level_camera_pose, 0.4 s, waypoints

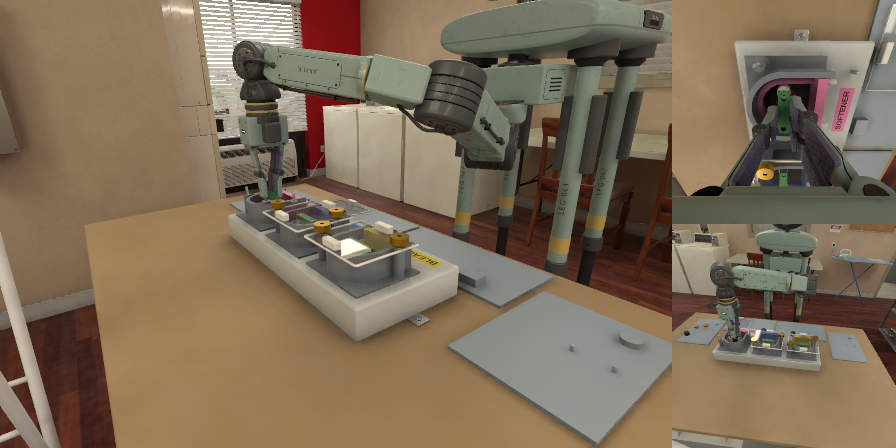R -147 198 774, 0 100 0, 83 0 56, 13. Base. Camera 309, -1 34 94, 100 3 0
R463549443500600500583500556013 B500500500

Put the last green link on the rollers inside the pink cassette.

R463552443500600500583500555008
